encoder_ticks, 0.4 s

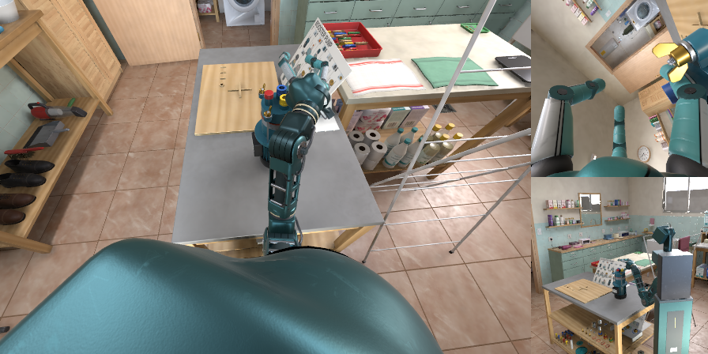R joints -31 24 130 -35 -50 -88, 566 269 344, 73 68 8, -61 71 -35, 77, tips 0 -33 153, 64 37 155, -29 17 153. Torso joints 526. Base. Head 34 57. Camera 88 39 628, 45 31 -84, 56 -83 0
1696,2318,3523,1655,1474,1051,77,0,-33,153,64,37,155,-29,17,153,526,0,0,2048,2439,2699

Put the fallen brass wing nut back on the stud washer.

1696,2322,3523,1656,1469,1049,83,0,-34,153,74,43,147,-29,17,153,526,0,0,2048,2439,2699
